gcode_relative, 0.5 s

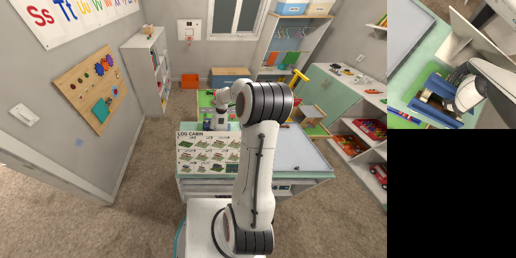R 661 -30 154, 58 -2 -81, -81 2 -58, 51, tips 20 30 177, 34 102 178, 9 102 178, -14 61 80, -31 60 72. Base. Head 0 48. Camera 21 157 842, 67 0 -74, 0 -100 0

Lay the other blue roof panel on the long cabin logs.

G91 G1 X-0.5 Y-0.2 Z-14.9 A0.6 B0.0 C0.1 S35.9
M100 (thumb) 1.1 0.8 -0.6
M100 (middle) 0.3 0.5 0.9
